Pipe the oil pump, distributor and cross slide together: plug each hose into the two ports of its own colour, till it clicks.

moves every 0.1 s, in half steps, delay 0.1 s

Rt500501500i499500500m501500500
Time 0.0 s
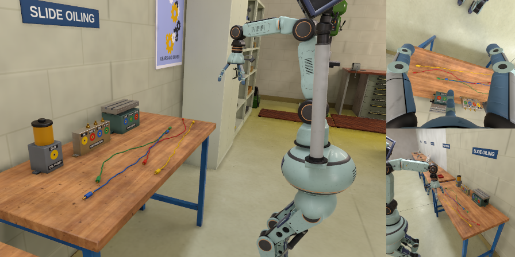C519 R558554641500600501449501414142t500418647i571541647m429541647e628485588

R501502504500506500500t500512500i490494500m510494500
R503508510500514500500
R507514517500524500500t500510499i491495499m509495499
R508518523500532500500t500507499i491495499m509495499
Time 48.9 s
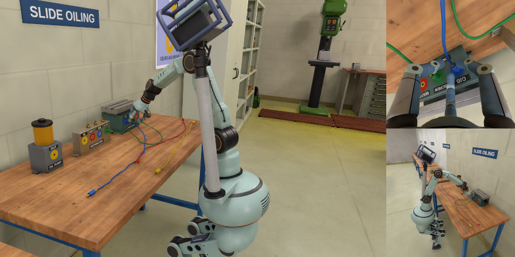C519 R416619641450585517415454476028t500478647i519511647m481511647e504527578

R510468427498482484500
R504482406499476488500
R500490399499474490500
R499496395499472490500
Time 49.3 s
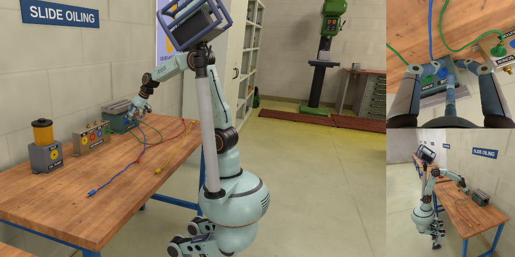C519 R418614624457590509414463464028t500479647i519511647m481511647e509523572

R498496397500472492500
R498496397500474492500
R499496395499474490500
R498498397497474490500
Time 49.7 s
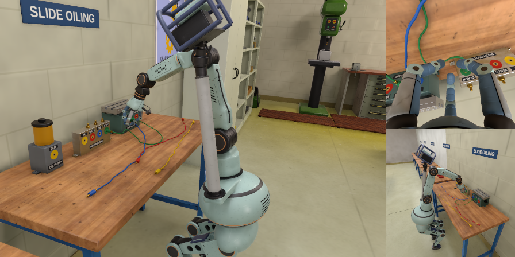C519 R418613601462593502421469448028t500479647i519511647m481511647e513521566

R498500397498474492500
R498502397498476492500
R498502397500476492500
R498502397500476492500
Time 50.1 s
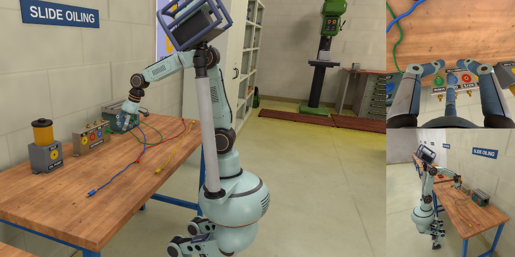C519 R417613578469595496430474434028t500479647i519511647m481511647e515520564

R498504397498478492500
R498504397498478494500
R497506395500476494500
R498508397502474493500
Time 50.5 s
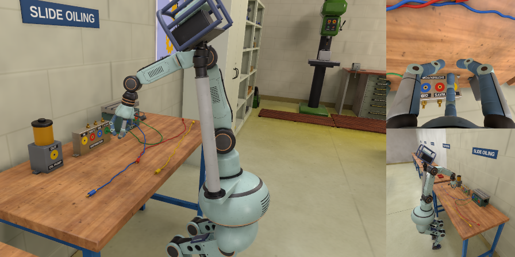C519 R417614555475596491441478422028t500479647i519511647m481511647e514520562

R498508397504472493500
R498510397504470493500
R498510397504470493500
R498510397504470493500
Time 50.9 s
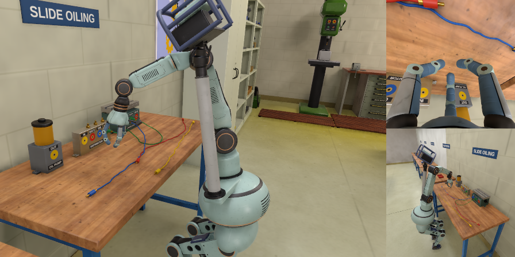C519 R417616533482598491458484411028t500479647i519511647m481511647e507522559

R497510395505470495500
R497512395507470494500
R500514397506472492500
R499514395504474493500
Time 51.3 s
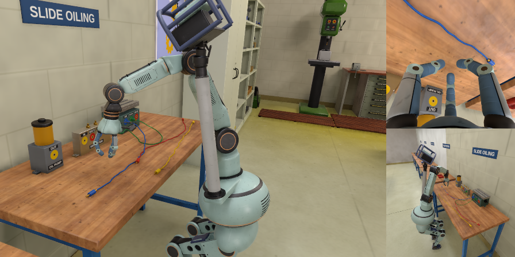C519 R416619507490599493480492402028t500479647i519511647m481511647e495527549

R498514397505474495500
R498514397505474495500
R498514399505474495500
R498512414503478495500
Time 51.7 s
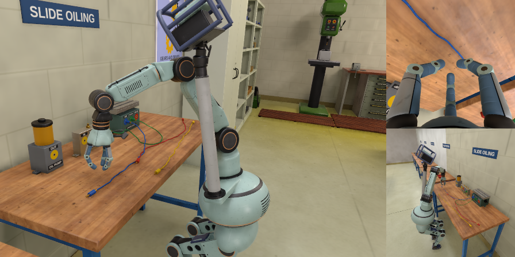C519 R416621485496600497499497400028t500479647i519511647m481511647e486534536

R499510432501484496500
R499504465499490498500
R499500490
hold
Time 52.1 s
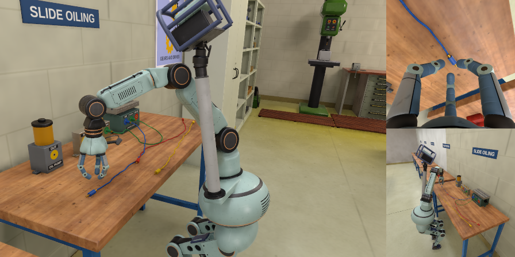C519 R416623476498600497508497400028t500479647i519511647m481511647e483538530

hold
hold
hold
R495522505500494500500
R490544511500486500500
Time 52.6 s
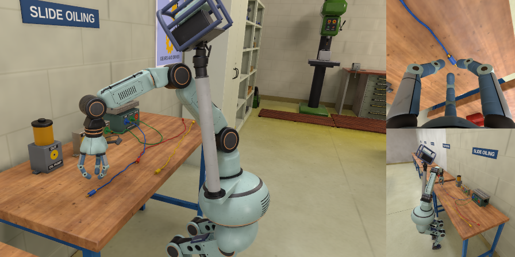C519 R416623476498600497507497400028t500479647i519511647m481511647e483538530

R489560513500482500500
R489564513500484500500
R494554508
R499540502
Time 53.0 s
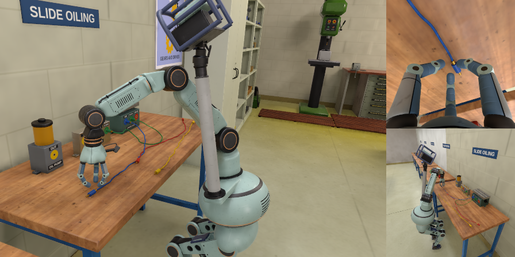C519 R414634479499600497519497402028t500479647i519511647m481511647e480541529

R500520500
hold
Ri500499500
Rt500499501
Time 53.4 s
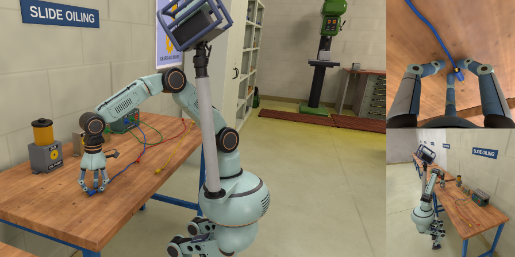C519 R413639479498600497520497402027t500479646i519511646m481511647e478542529

Rt500503501i496497500m505497500
R502506499
R501508498t500504500i496498500m505497499
R503510497t500505500i496498500m505497500
R505512497t500505500i495498500m505497500
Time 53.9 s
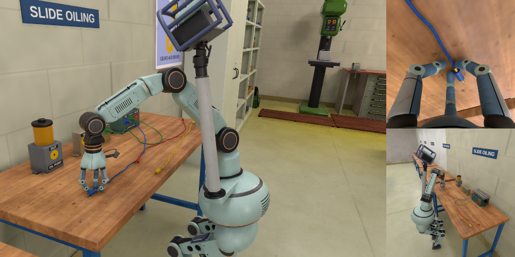C519 R413639479498600497519498402020t500481647i516509647m485508647e478542529

R503512497t500505500i495498500m506497500
R501514498t500505500i499500500m507498499
Rt500505500m508498499
Rt500505500m508498499
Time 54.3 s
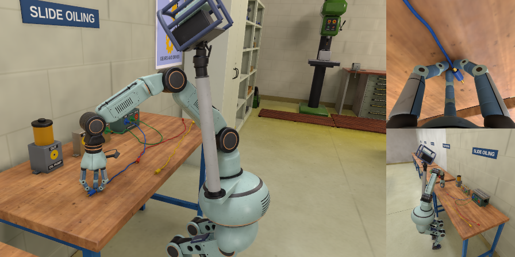C519 R413639479498600497519497402012t500488647i514506647m486505648e479542529

Rt500505500m508498499
Rt500505500m508498499
Rt500505500m508498499
Rt500505499m509497498
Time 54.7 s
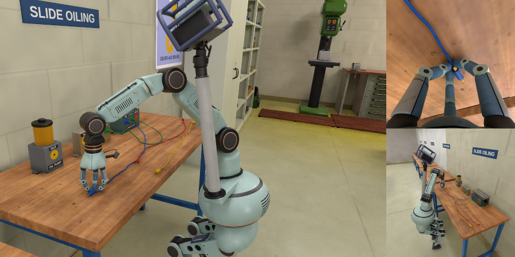C519 R413639478497600496519497402008t500495647i516506647m488504648e479542529

Rt500500499
R504516501m508497498
hold
hold
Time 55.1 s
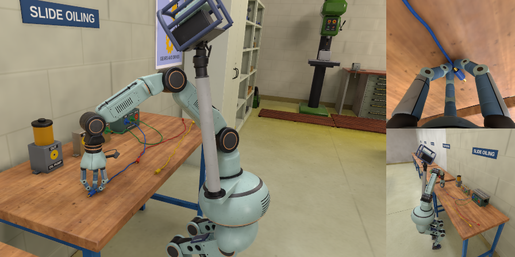C519 R413639478497600496520497402006t500495647i516507647m491504648e479542529

R505512503m509497498
R505490505
R504464509t500505498i492497497m509496495
R500442525500510500500t500513493i483491491m518491487
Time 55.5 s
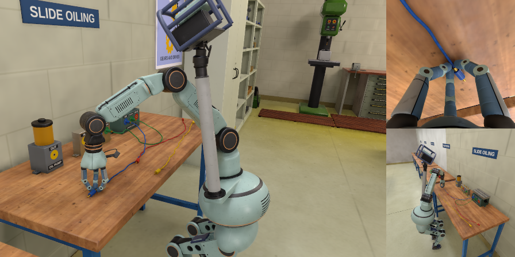C519 R414638479498600497520497402005t500494647i515508647m492503649e479541529

R499440544500520500500t500519488i475487484m526486479
R497452561500530500500t500519488i475486483m528486479
R496466571500536500500t500516490i479488486m525488482
R498474577498536501500t500510495i486492492m518492489
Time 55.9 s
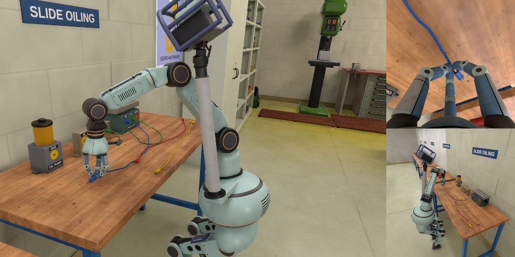C519 R414627487497600497506497400001t500496646i512507646m493502648e484536535

R498476579498536501500t500508496i489494494m515493491
R498478579500536500500
R498480579500536500500
R496480580500536500500
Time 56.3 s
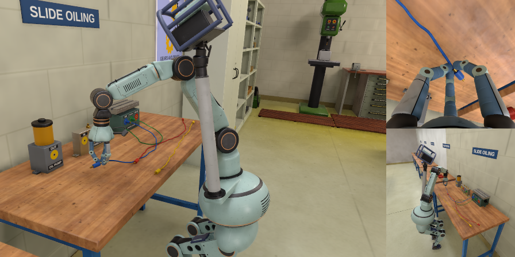C519 R413621504496600496479495402002t500495646i512507647m492502648e489531545

R496482578501538502500
R498484577501538502500
R498488577500536500500
R496490580500536500500
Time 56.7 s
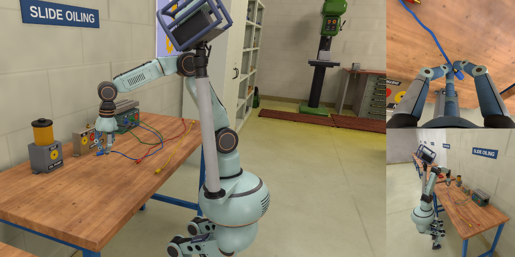C519 R412617522494600497452494412002t500495646i512507647m492502648e494527552

R496492580501536502500
R498492579501536502500
R498494577501536502500
R496498580501538502500
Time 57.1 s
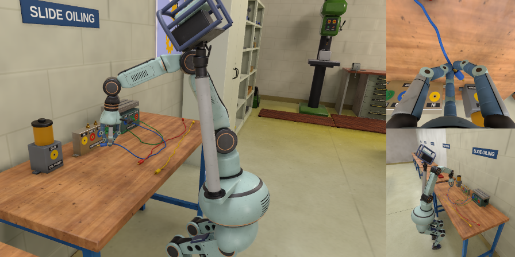C519 R412615539492600498431493428002t500495646i512507647m492502648e498526557

R498502577500536500500
R498502577500536500500
R496502580502536501500
R496502580502536501500
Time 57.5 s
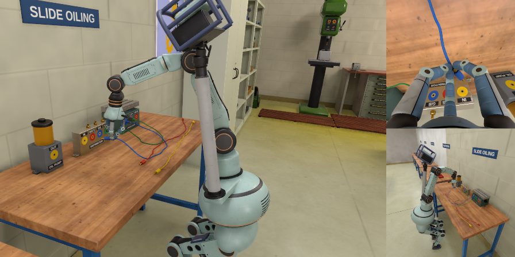C519 R411615556491600499414492450002t500495646i512507647m492502648e499525561

R496504578501538502500
R490510571501536502500
R482516565501532502500
R471528549502518501500
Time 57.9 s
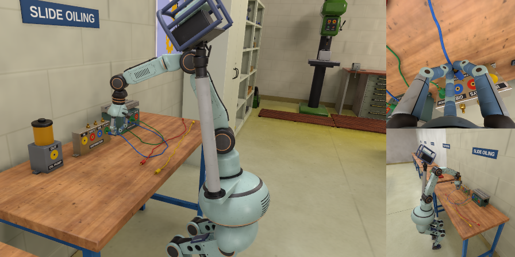C519 R410616573490599502403491476002t500495646i512507647m492502648e498526564

R467534531502506499500
R477522514
R491508504
hold
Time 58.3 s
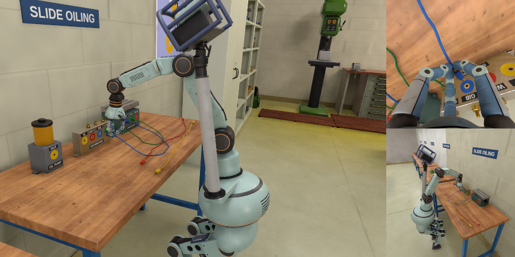C519 R404622581491599503402491484002t500495646i512507647m492502648e491530566

hold
R489500505
R478500512501502502500
R473500513500504500500
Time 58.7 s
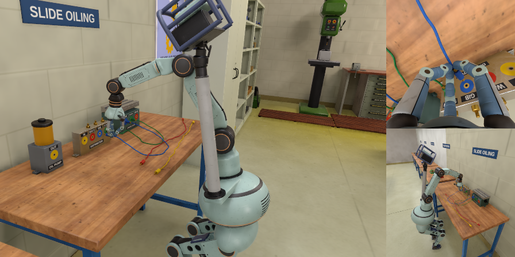C519 R403622581490599504402491484002t500495646i512507647m492502648e490531567

R473500509
R479502508
R489504505501500502500
R493504504
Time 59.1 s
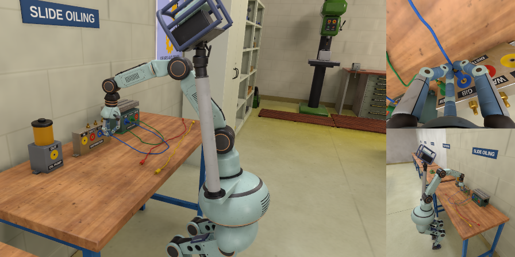C519 R398622584490599504401491486002t500495646i512507647m492502648e486534567

R493504506
R493506506
R493506504
R490500503t500510495i487493493m517492490
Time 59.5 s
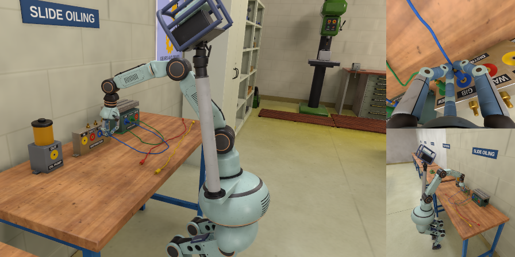C519 R396623585490599504401490486002t500495646i512507647m492502648e484535568

R488496503t500512493i485492491m519491487
Rt500514492i482491489m522490486
Rt500516490i480489487m524489483
Rt500518489i478488485m526488481
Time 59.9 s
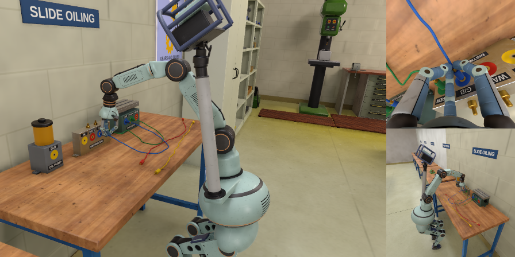C519 R395623585490599504401490486002t500495647i512506647m492502648e483536568

Rt500519488i476487483m528487479
R496500501501502502500t500522485i473485479m531485474
R498500501504502514500t500525483i470484476m534483470
R498500501509500525500t500525482i470484475m535483469
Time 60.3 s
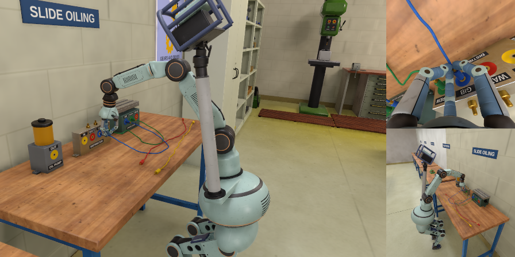C519 R395623585489599504401490486001t500495646i512506646m492501648e484536568

R498498501510500530500
R496498501511500532500
R494500502513500534500
R494500502513500534500
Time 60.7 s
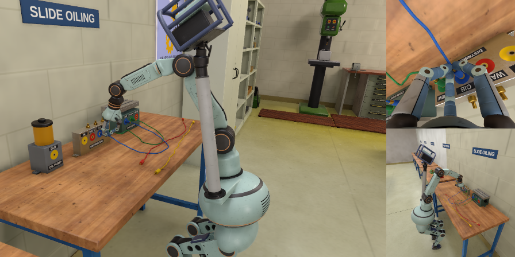C519 R395623585470595511405472485000t500496646i511505646m493502648e492530566

R490498501511500532500
R488498501510500530500
R480498503506500521500m534487471
R473496507
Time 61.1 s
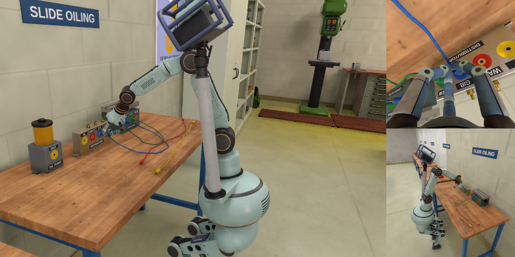C519 R395623585450585518413453482000t500496646i511505646m493497647e500526565

R468494511t500522486i474486481m531489476
R466492511t500518489i478489485m527492481
R460492515t500519489i479491486m526493482
R458494515t500518490i481495489m524495485
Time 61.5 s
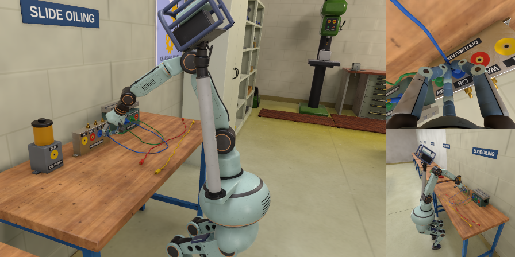C519 R393623585448584518415451481004t500492647i513502646m492496647e499526565

R462496514t500521489i478497489
Rt500522488i473501489m523495485
Rt500524487i472500488m523495485
Rt500525486i471500487m524494484
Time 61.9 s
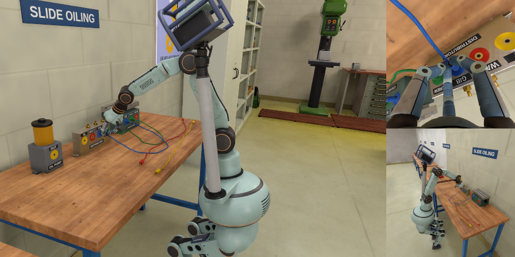C519 R391622586448584518415451482010t500489649i519494645m494495645e497527565

R477502506i472498486m524493483
R488506503t500518490i477501491m516498489
R500508500t500502495i489508497m501507497
R508508498t500491498i499513502m489513501
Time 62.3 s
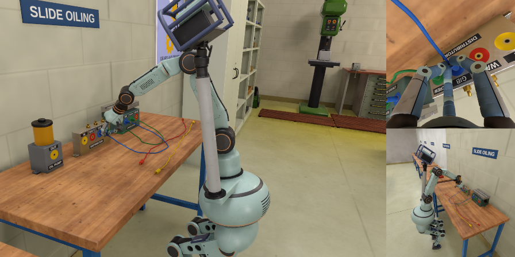C519 R391622586448583519415451482009t500489648i518495645m493497645e498527565

R513506495t500489499i502513502m488511502
R513500495t500488501i502511502m488511503
R510492497499500498500t500495500i501507501m495506501
R513472495497500490500t500499500i500503500m499503500
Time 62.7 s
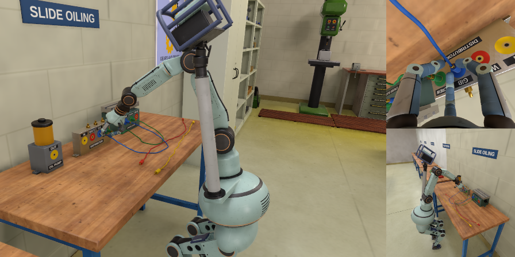C519 R393622585447583519416450481027t500478647i519509647m481509647e500525565

R522456490496498485500t500501500
R529458484495486483500
R532470479498474484500t500501500
R532484479499468488500
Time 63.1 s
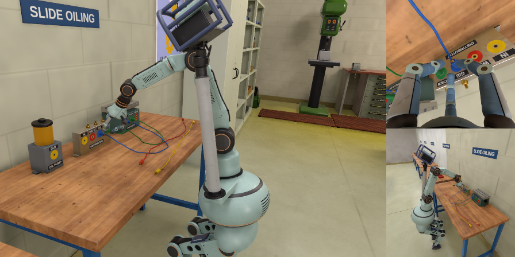C519 R398615582455588513412459477028t500478646i519511646m481511647e505523564

R533492477499466490500
R535496476501464489500
R535496476502462491500
R535496474500462492500
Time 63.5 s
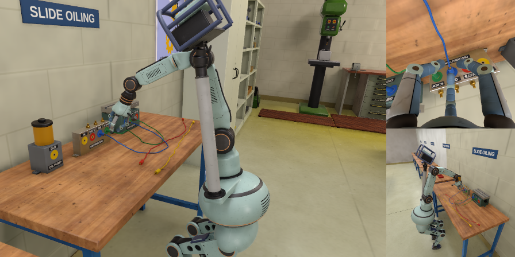C519 R406613577460592503418466454027t500479646i519511646m481511647e510522564

R535496474499464490500
R535500474501464489500
R537502474502464491500
R540502471502462491500
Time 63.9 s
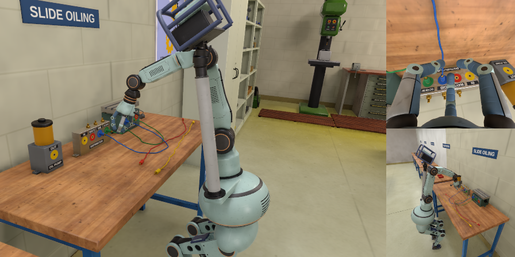C519 R414613571467594494432471433027t500479646i519511646m481511647e514520563

R540504471501464489500
R540506471501464489500
R540508471502464491500
R535508474504464493500
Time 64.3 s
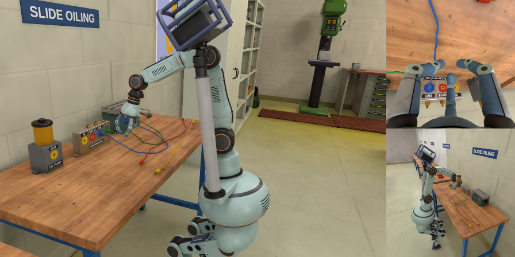C519 R423614565476596487451477416027t500479646i519511646m481511647e517519563

R531508477507464494500
R529508478507464494500
R529508478507464494500
R529510478507464496500
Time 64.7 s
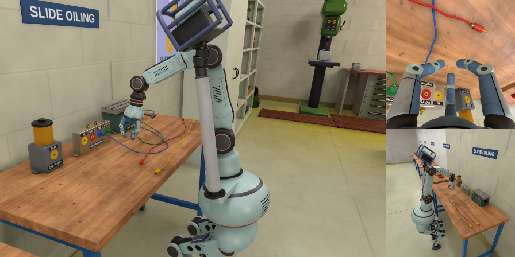C519 R430615559484598486475483405027t500479646i519511646m481511647e519519562

R531512477509464496500
R533512475509464496500
R533512475509464496500
R531512475507464494500
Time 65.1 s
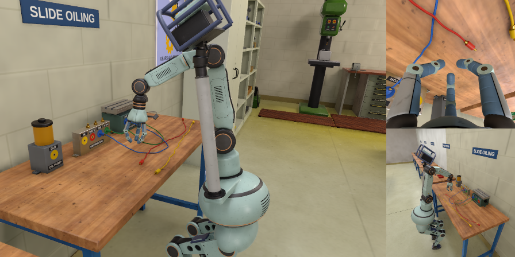C519 R437618554491599490501490401027t500479646i519511646m481511647e521518562

R533514475507464494500
R535514474507464496500
R535514474507466496500
R529512478507470496500
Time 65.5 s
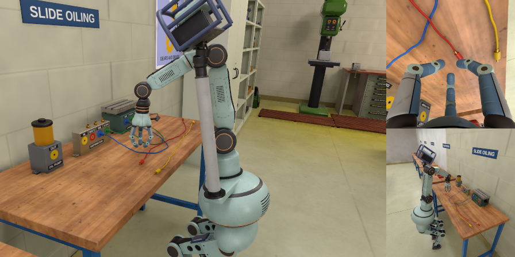C519 R445621549496600494528495404027t500479646i519511646m481511647e523518562

R523510484505476497500
R512506491
R503502497501496498500
hold
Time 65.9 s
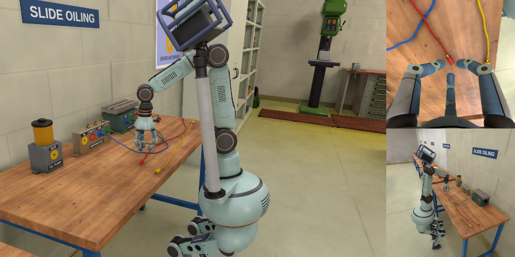C519 R449623546499600497541497409027t500479646i519511646m481511647e524518562

R500500500500500500500
R501504502
R493520506
R486542510
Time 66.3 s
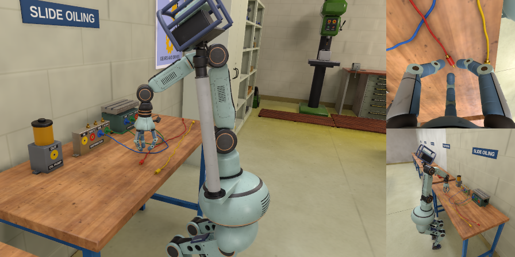C519 R449624546499600497541498409027t500479646i519511646m481511647e524518562

R483560513500498500500
R485564512
R491552506
R496538501
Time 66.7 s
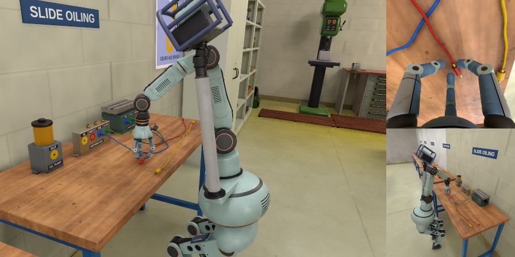C519 R445636549500600497542497409027t500479646i519511646m481511647e515520561

R500520500
hold
Rt500499501i500499500
hold
Rt500503501i497497501m504497500
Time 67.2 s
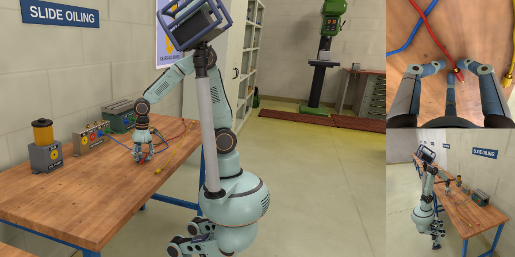C519 R445639549499600497542498409027t500480646i519511646m481511647e512521561

hold
R504508499t500504500i496497500m504497500
R503510497t500505500i495497500m505497500
R503512497m505498500
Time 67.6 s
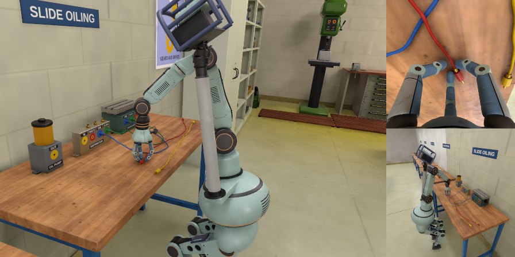C519 R445639549499600497542498409019t500483646i516509647m485508647e512521561

Rt500504500i496497500m505498499
R502514499t500504500i495498500m506498499
Rt500504500m506498499
Rt500504501i499501500
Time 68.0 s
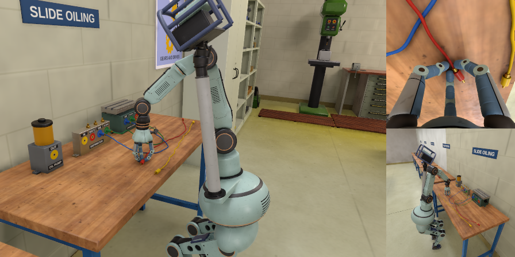C519 R446639549499600497542498409012t500488646i514507647m488506647e512521561

Rt500504501m505498500
Rt500504500m505498500
Rt500505500i500499500m501500500
Rt500505500
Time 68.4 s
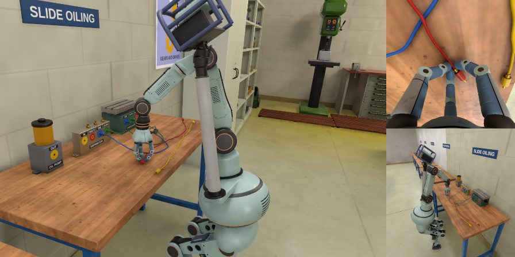C519 R445639549499600497542498409006t500493647i515508647m492504647e512521561

Rt500505500
Rt500505500
Rt500507496i490493495m511493494
Rt500514491i481488489m520488487
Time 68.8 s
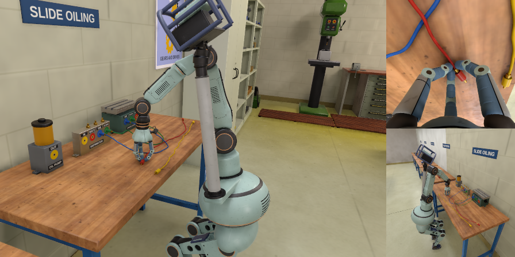C519 R445639549499600498542498409005t500496647i514510647m491506647e512521561

Rt500519487i475484483m526484480
Rm525485481
R501508498i477486484
R499486498
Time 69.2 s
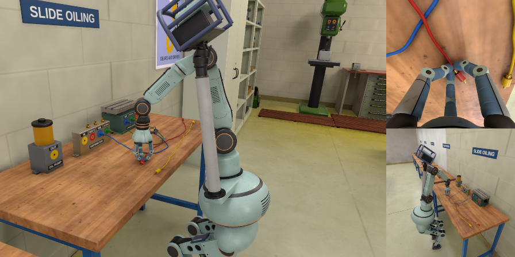C519 R445639549499600497542498409001t500497646i512508646m493504646e512521561

R498460501
R491444504498510501500t500516490i480488487m522488484
R481444507498520501500t500510494i487492493m516491491
R477458508500528500500t500508496i490493495m513493493
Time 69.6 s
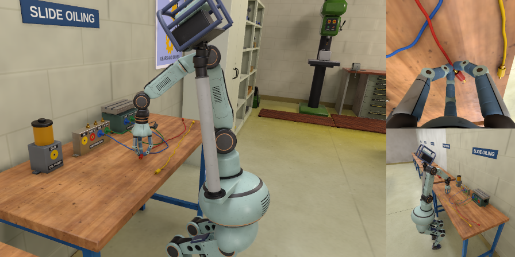C519 R444630549499600496537497407001t500497646i512508646m492504646e516520561

R479470508500532500500
R480476509498536501500t500509495
R476478510498536501500
R474482511498536501500
